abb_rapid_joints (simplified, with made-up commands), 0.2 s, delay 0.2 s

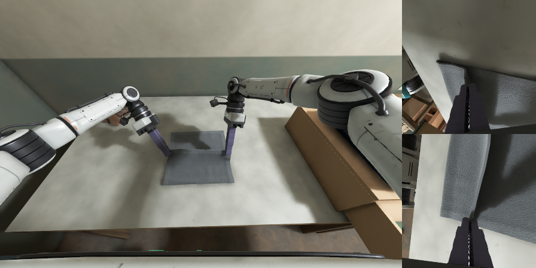R joints 91 9 -123 48 -44 92 -60, 467 -115 861, -53 8 -84, 85 2 -53, 3. L joints 68 31 -74 61 112 -96 127, 460 140 861, -46 -48 -75, 85 1 -53, 3. Torso joints 367. Base. Head 0 49. Camera 148 0 1333, 66 0 -75, 0 -100 0
T_ROB_R: MoveAbsJ [91.3,9.1,-123.2,47.7,-44.5,92.3,-60.3], v10, fine, tool0;
T_ROB_R: g_MoveTo 2.9;
T_ROB_L: MoveAbsJ [67.7,31.4,-74.3,60.7,111.8,-95.9,126.6], v10, fine, tool0;
T_ROB_L: g_MoveTo 2.9;
Set_torso [367.2];
Set_base [0.0,0.0,0.0];
Set_head [0.0,48.7];

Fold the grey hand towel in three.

T_ROB_R: MoveAbsJ [84.3,1.9,-123.4,29.8,-44.7,99.0,-66.9], v400, fine, tool0;
T_ROB_R: g_MoveTo 1.7;
T_ROB_L: MoveAbsJ [67.4,25.2,-75.2,48.1,111.1,-98.5,121.1], v300, fine, tool0;
T_ROB_L: g_MoveTo 0.0;
Set_base [-0.1,0.0,0.0];
